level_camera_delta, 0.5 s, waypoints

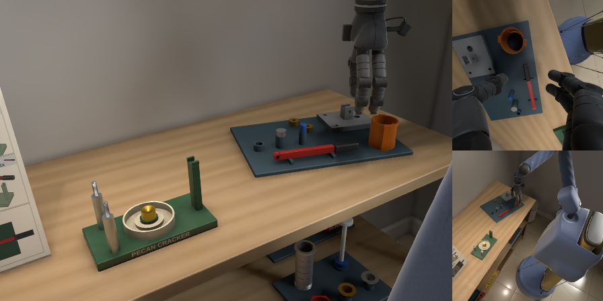R 278 331 868, 0 100 -2, -5 -2 -100, 78, tips 0 -51 176, 15 49 178, -15 49 178. Camera 481, -2 46 89, 100 4 0

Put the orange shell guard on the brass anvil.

R575538541502508499501t500500500i500500500m500501500
